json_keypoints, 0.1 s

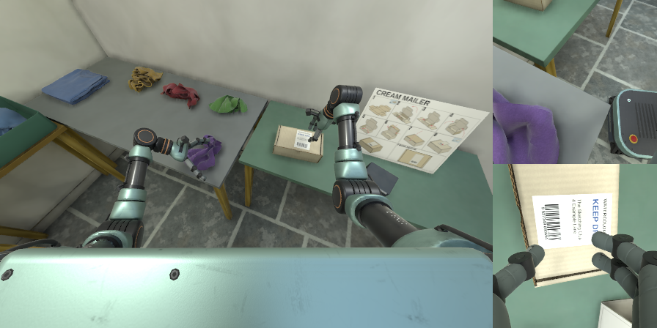R 641 -302 151, 25 7 -97, 93 -29 22, 46, tips 0 -39 145, 12 24 146, -12 25 147. L 511 166 130, 5 -82 -57, -100 -6 0, 126, tips 0 94 132, 12 -92 134, -12 -93 134. Base. Head 0 58. Camera 123 0 713, 53 0 -85, 0 -100 0
{"right": {"points": [611.9, -310.5, 266.8, 610.6, -292.3, 143.7, 672.1, -311.4, 157.9], "thumb": [0.0, -38.8, 145.5], "index": [11.5, 24.0, 146.4], "middle": [-11.5, 24.5, 146.6]}, "left": {"points": [505.2, 263.9, 198.8, 438.4, 160.9, 130.5, 584.2, 170.2, 130.1], "thumb": [0.0, 94.3, 132.2], "index": [11.5, -92.3, 134.3], "middle": [-11.5, -93.3, 134.0]}, "base": [0.0, 0.0, 0.000], "head": [-0.002, 1.014]}

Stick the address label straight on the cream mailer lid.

{"right": {"points": [568.8, -312.0, 283.0, 579.0, -296.5, 160.0, 638.6, -316.2, 180.1], "thumb": [0.0, -38.9, 145.4], "index": [11.5, 23.5, 146.0], "middle": [-11.5, 24.8, 147.1]}, "left": {"points": [505.3, 263.7, 198.8, 438.5, 160.7, 130.4, 584.3, 170.0, 130.1], "thumb": [0.0, 94.3, 132.1], "index": [11.5, -93.7, 134.2], "middle": [-11.5, -93.6, 133.5]}}
